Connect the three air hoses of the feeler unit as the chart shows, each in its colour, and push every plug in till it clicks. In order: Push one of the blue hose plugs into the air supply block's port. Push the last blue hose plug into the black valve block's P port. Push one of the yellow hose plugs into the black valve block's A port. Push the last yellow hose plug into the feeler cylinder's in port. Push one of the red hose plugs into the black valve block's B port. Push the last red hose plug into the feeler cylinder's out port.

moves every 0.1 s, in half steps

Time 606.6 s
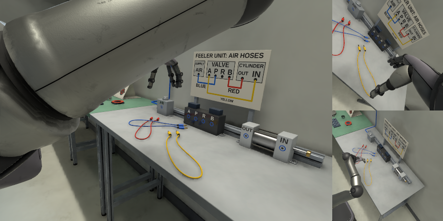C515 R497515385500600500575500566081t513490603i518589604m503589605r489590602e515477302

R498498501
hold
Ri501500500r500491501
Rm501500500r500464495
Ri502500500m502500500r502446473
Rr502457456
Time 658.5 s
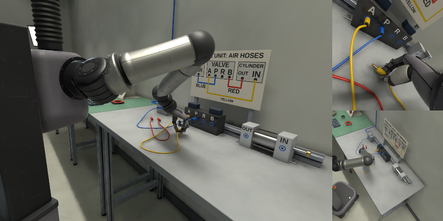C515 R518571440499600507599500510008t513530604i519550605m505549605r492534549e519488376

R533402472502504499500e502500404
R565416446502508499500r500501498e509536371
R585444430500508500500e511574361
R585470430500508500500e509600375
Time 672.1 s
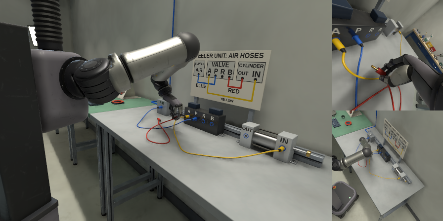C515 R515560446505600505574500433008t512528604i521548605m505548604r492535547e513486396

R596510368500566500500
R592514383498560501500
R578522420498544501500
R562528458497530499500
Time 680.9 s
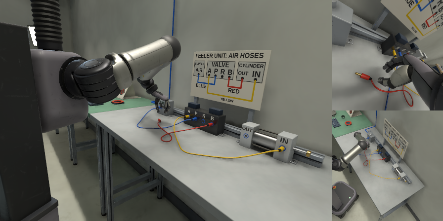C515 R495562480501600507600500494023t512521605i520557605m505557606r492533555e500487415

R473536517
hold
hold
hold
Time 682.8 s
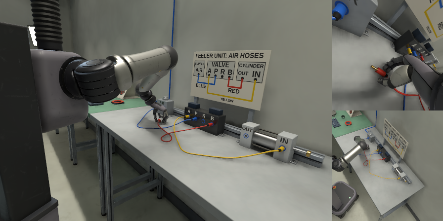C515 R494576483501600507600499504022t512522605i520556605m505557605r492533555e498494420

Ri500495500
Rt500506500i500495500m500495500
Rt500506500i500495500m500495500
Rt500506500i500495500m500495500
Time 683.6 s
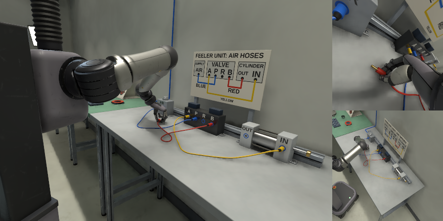C515 R494576483500600507600499504008t512529605i520550606m505550605r492534554e498494420

Ri498490496m500491496
R499498498r500500498
R500482500t502519493r500500498
R500458500r500500498
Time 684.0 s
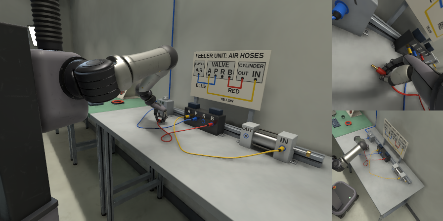C515 R494576483500600507600499503008t512530604i520550605m506550605r492534551e498494420

R504426494501500502500
R514402483r500500498e523454459
R538408454500502500500
R566426423500504500500
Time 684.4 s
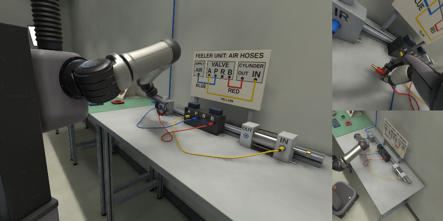C515 R496564481500600507600500503008t512530605i520550605m506550605r492534549e501488414

R590456395498506501500r500501499
R605476379498508501500
R610490370498508501500
R612496369500510500500r500501499
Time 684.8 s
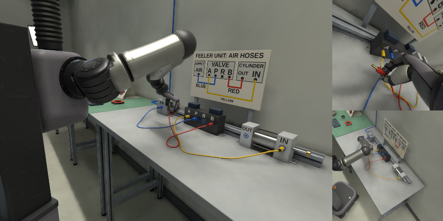C515 R511559464500600507600500500008t512530605i520550605m506550605r492534548e512484396

R610500366500514500500e559530350
R607502365500520500500e549544348
R604504362500528500500e537556351
R601504361497536499500r499501499e526568356
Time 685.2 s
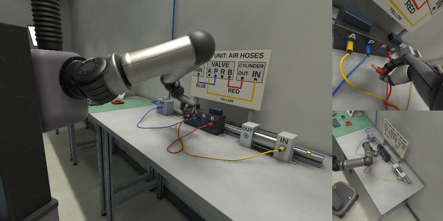C515 R528559444500600508600500491008t512530605i519550605m506549605r492535547e520489373

R595506357497548499500
R588508356497560499500
R577510361498570501500
R567510368500578500500
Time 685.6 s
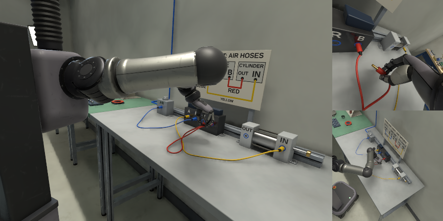C515 R543560422502600507593501464008t512530605i519550605m506549605r491536547e522502353

R558510377497582499500
R551510382497586499500
R549512392497584499500
R549516405497578499500
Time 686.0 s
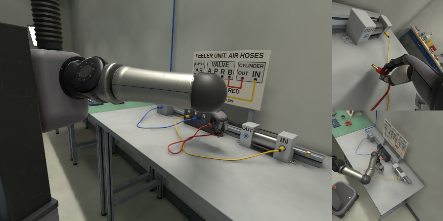C515 R551561404504600506570501428008t512530605i519550605m506549605r491536547e520515344

R549522434497560499500
R543528465497542499500
R531522486
R519512498
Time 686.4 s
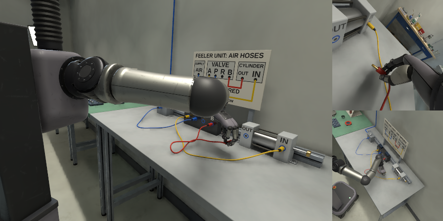C515 R558565395505600504548501412008t512530605i519550605m506549605r491536547e520515344

hold
hold
hold
hold
hold
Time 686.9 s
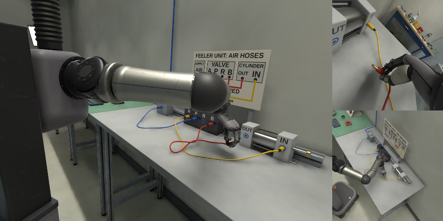C515 R560566395506600503546500411008t512530605i519550605m506549605r491536547e520513345

R510498513501498497500
R525498526501496497500e510460531
R543498542501492497500e513436558
R557496553502490499500e513434571
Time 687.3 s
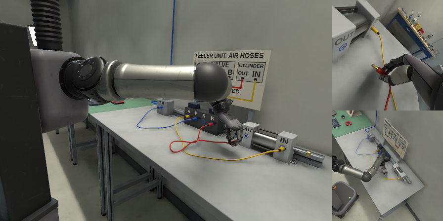C515 R564566399507600503548500412008t512530605i519550605m506549605r491536547e521509348

R562496558502490499500
R558496555502490499500
R548496546
R534496535
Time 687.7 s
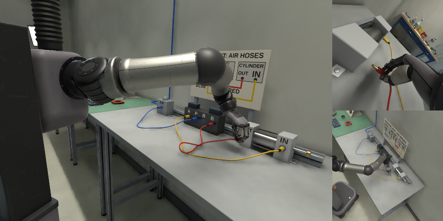C515 R573566407506600504552500415008t512530605i519550605m506549605r491536547e523500360

R526496528501498497500
R521496521
hold
R508498507
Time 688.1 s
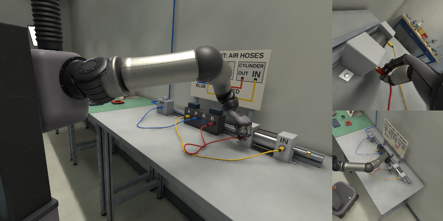C515 R576566410507600504553500415008t512530605i519550605m506549605r491536547e523498366

R502498504502500499500
hold
R498498501
hold
Rt503523490i498488495m499490495
R504498505t505534481i497482492m499485492r500500501
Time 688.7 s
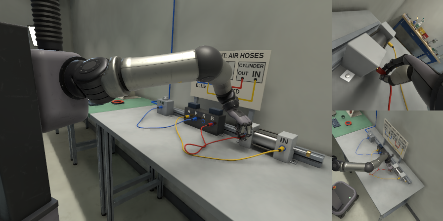C515 R576566410507600505553500415007t512530604i519550605m506549605r491536547e523498366

R509498509t506537478i497480491m498483491
R511498515
R513498518t507537478i499480491m497483491
R514498522m496482490r500500499
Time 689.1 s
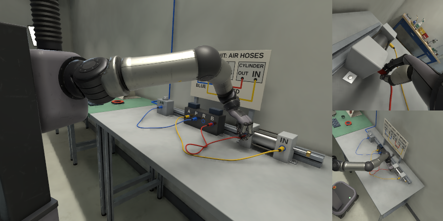C515 R578566411507600505553500415006t511531604i520550605m505549605r491536547e523498369

R514498522
R517498523
R518498525
hold
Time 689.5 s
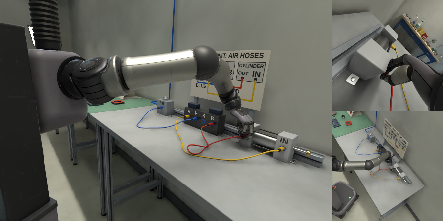C515 R579566412507600504552500415006t511531604i521549605m507550605r491536546e523498373

hold
hold
hold
R504498509t505529485i496484493m498486493
R501500502t502511496i499494498m499495498
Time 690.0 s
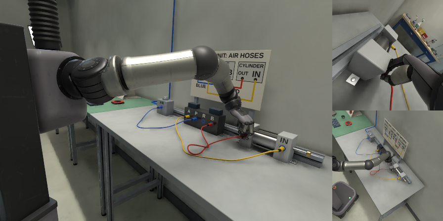C515 R579566412507600504552500414006t510531604i520550605m507550605r491536546e523498373

R498500501t500499500i501501500m500501500
R497498499t500498500i501502500m500502500
R491486495500498500500t500497500i500503500m501503500
R481472487t500499500i500500499m501500500
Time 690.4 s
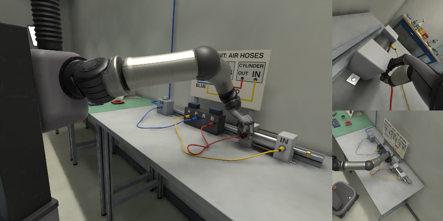C515 R579565413507600505553501415012t510528604i521553606m506553605r491536546e523498371

R467450476498500501500t501494500i500504500m501504500r500500501
R452434463m499505500r500499504
R443420452498500501500t502490500i499509500m499509500r501498505
R437418450i499506500m499506500r501498506
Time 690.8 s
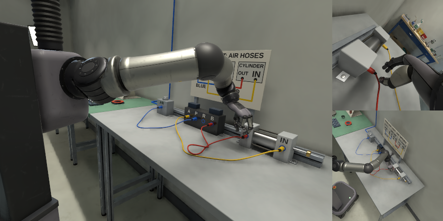C515 R574557408507600505553500415023t511522604i521557606m506558605r491535550e522497361

R451438461e492512435
Rm499501500r500500503e490484469
R485484491r500500502e488452499
Re483430516
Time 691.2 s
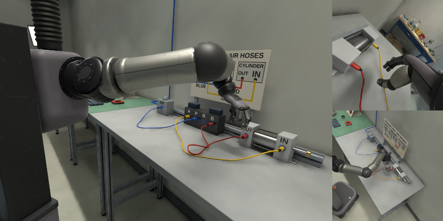C515 R568550403507600504553500415032t512517604i520561606m505561605r492534554e521497353

Re479418525
Re474412534
Re469410543
Re464412552
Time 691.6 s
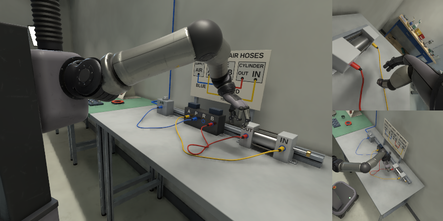C515 R568549403506600504553500415032t512517604i520561606m505561605r492534555e517484358

Re460416560
Re457424568
Re453430575
Re451438580
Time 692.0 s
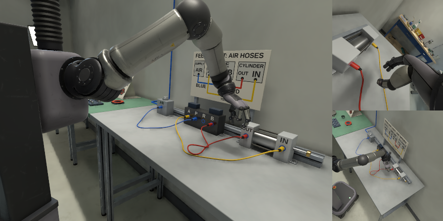C515 R568550403506600504553500415032t512517604i520561606m505561605r492534555e511472367

Re451448584
Re450458587
R498498501500500500500e450468587
Re451476589
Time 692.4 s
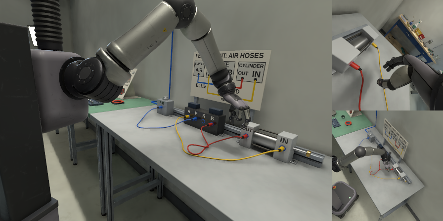C515 R568550403506600504553500415032t512517604i520561606m505561605r492534555e503464380

R497494499t500498500i500503500m500503500e451484584
R482474484t500494500i500506500m500506500e445470552
R460448466t500498500i500502500m500502500e433452509
R441428452t500491500i500509500m500508500
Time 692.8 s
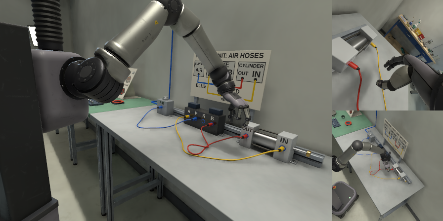C515 R566547401506600504553500415039t512514604i520565606m505566605r492534555e495460390

R432418443t500498500i500502500m500502500
R437426450t501490500i500509500m500509500
R450442459
R468462473m500506500
